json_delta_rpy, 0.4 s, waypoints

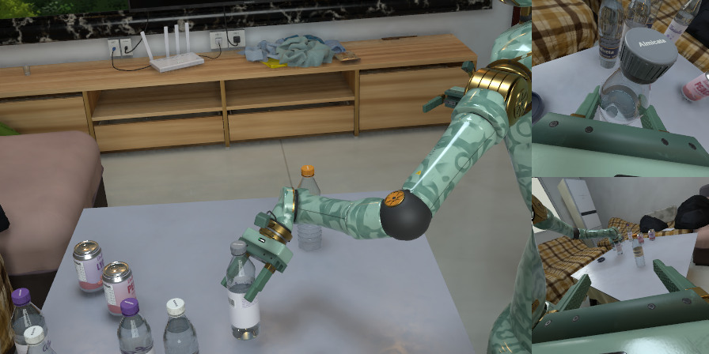R 467 -110 268, 14 99 -7, 99 -14 -7, 110. L 516 668 136, 8 81 -58, 100 -9 0, 60. Camera -310 1484 991, 59 -66 -46, -76 -65 -5

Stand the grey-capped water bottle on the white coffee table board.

{"right": {"position": {"x": -0.3, "y": -0.5, "z": 0.4}, "rotation": {"roll": 0.0, "pitch": -0.1, "yaw": 0.0}}, "left": {"position": {"x": -9.9, "y": -68.5, "z": 36.5}, "rotation": {"roll": -0.2, "pitch": 0.0, "yaw": -6.0}, "grip": 0.50}}
